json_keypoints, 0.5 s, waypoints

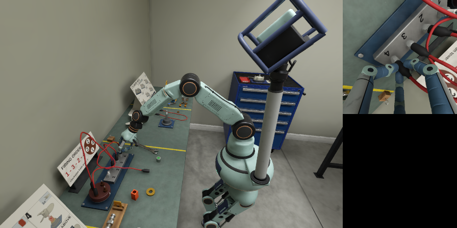R 674 32 75, 48 23 -85, 82 21 52, 12, tips 0 -11 144, 18 6 146, -10 5 142. Base. Camera 310 907 857, 6 -86 -50, -100 -8 2
{"arm": {"points": [616.2, 4.9, 177.0, 660.5, 28.8, 67.0, 686.7, 35.6, 83.6], "thumb": [0.0, -11.4, 143.6], "index": [18.2, 6.2, 146.0], "middle": [-9.9, 4.6, 142.2]}, "base": [0.0, 0.0, 0.000]}

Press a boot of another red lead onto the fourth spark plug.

{"arm": {"points": [619.1, 7.5, 156.7, 667.6, 32.9, 49.5, 684.2, 37.2, 59.9], "thumb": [0.0, -3.5, 138.8], "index": [-5.7, -3.6, 133.7], "middle": [3.8, -2.3, 134.7]}, "base": [-0.2, 0.0, 0.000]}
